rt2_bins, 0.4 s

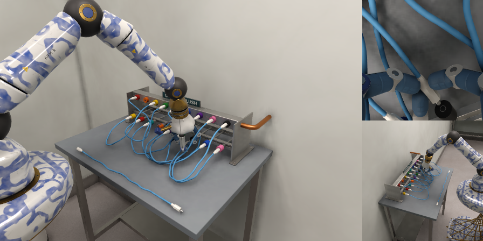R 599 -151 37, 24 0 -97, 84 50 21, 9, tips 0 -11 131, 14 7 133, -11 3 131. Base. Camera -45 -648 511, 71 57 -41, 63 -78 0

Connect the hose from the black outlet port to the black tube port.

0 130 128 127 128 128 128 255 128 129 128 128 128 128 128 128 128 128 128 128
